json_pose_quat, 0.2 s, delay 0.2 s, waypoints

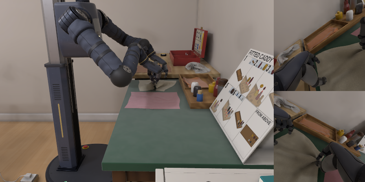R 423 20 796, 0 20 -98, 100 -5 -1, 0, tips 15 39 123, 17 53 125, 7 45 63, -10 43 56, -22 42 51. L 452 188 790, -1 -13 -99, -100 5 0, 34, tips 15 -14 125, 15 -81 126, 7 -44 74, -10 -41 66, -22 -39 59. Base. Camera 453 -1313 1150, -10 95 -29, 100 9 -3
{"right": {"position": [0.423, 0.020, 0.796], "rotation": [0.072, -0.721, -0.685, -0.072], "gripper": 0.000, "thumb": [0.015, 0.039, 0.123], "index": [0.017, 0.053, 0.125], "middle": [0.007, 0.045, 0.063], "ring": [-0.010, 0.043, 0.056], "little": [-0.022, 0.042, 0.051]}, "left": {"position": [0.452, 0.188, 0.790], "rotation": [0.047, 0.688, -0.723, 0.042], "gripper": 0.034, "thumb": [0.015, -0.014, 0.125], "index": [0.015, -0.081, 0.126], "middle": [0.007, -0.044, 0.074], "ring": [-0.010, -0.041, 0.066], "little": [-0.022, -0.039, 0.059]}, "base": [0.000, 0.000, 0.000]}

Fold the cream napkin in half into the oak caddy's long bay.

{"right": {"rotation": [0.072, -0.721, -0.686, -0.071], "thumb": [0.019, 0.065, 0.111], "index": [0.022, 0.028, 0.112], "middle": [0.007, 0.045, 0.064], "little": [-0.021, 0.042, 0.051]}, "left": {"position": [0.441, 0.188, 0.791], "rotation": [0.046, 0.687, -0.724, 0.044], "thumb": [0.015, -0.013, 0.124], "little": [-0.021, -0.039, 0.059]}, "base": [0.000, 0.000, -0.001]}
